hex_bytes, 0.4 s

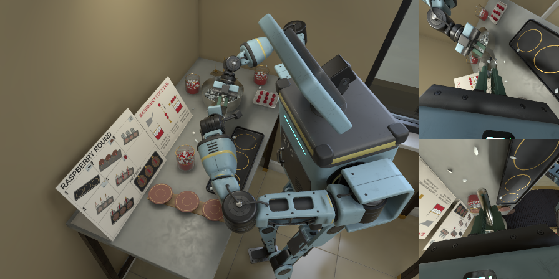R 60 943 1047, -22 74 -63, 97 11 -21, 15. L 48 852 909, 14 55 83, 15 81 -56, 10. Base. Camera 1970, 1 74 68, 100 -1 0

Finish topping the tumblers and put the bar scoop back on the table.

800800800800800800FFF7CB7408497277CEAA5EB0800800800
